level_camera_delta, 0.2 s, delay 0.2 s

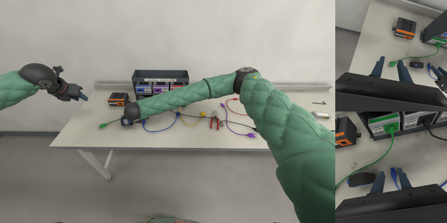R -157 539 520, -4 79 61, 100 0 6, 36. L -444 380 496, 0 85 52, 100 0 0, 36. Base. Head 0 43. Camera 605, 0 69 73, 100 0 0

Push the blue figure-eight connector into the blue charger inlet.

R502538499489500499500 L500500500 B500500500 E501500
